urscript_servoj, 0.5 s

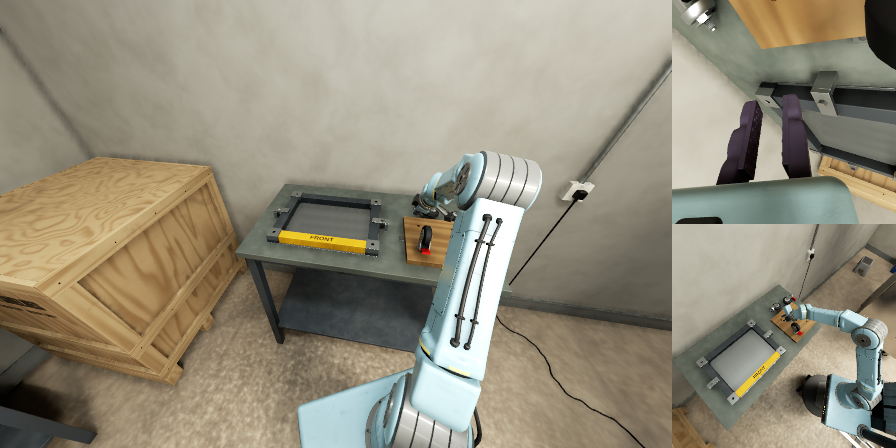R joints 41 37 11 90 11 28 -109, 622 -327 108, 54 -8 -84, -66 58 -47, 19. Torso joints 491. Camera 22 162 618, 75 -21 -63, -26 -96 0
servoj([0.7220, 0.6463, 0.1906, 1.5774, 0.1911, 0.4911, -1.9009])
rq_move(188)
set_torso([0.491])

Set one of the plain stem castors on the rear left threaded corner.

servoj([0.8618, 0.9715, 0.3990, 1.2188, 0.1182, 0.4035, -2.2098])
